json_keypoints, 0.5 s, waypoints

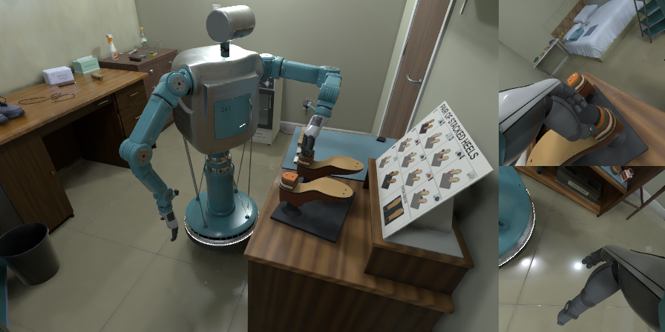R 107 -384 426, -49 -14 -86, 86 4 -50, 96, tips 15 -12 123, 21 106 124, 4 106 125. L 560 58 922, 1 -2 -100, -37 93 -2, 35, tips 16 -20 125, 23 -70 125, 7 -69 125. Base. Camera 1152 -711 1476, -65 52 -55, 62 78 1
{"right": {"points": [166.4, -367.2, 529.0, 57.1, -386.2, 455.1, 157.3, -381.3, 396.8], "thumb": [15.0, -12.1, 123.0], "index": [21.2, 105.7, 124.2], "middle": [4.1, 106.4, 125.3]}, "left": {"points": [558.4, 59.8, 1041.8, 549.3, 83.2, 921.3, 569.8, 32.5, 922.4], "thumb": [15.8, -19.5, 124.5], "index": [23.3, -69.5, 125.3], "middle": [6.7, -68.9, 124.7]}, "base": [0.0, 0.0, 0.000]}

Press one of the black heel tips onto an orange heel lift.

{"right": {"points": [166.9, -367.2, 528.9, 57.5, -386.2, 455.1, 157.6, -381.4, 396.7], "thumb": [15.0, -12.0, 123.1], "index": [21.2, 105.6, 124.3], "middle": [4.0, 106.3, 125.3]}, "left": {"points": [559.1, 59.3, 1029.4, 552.0, 76.5, 909.2, 567.0, 39.3, 909.6], "thumb": [19.6, -59.4, 109.5], "index": [21.0, -48.4, 118.8], "middle": [5.4, -51.0, 117.8]}}
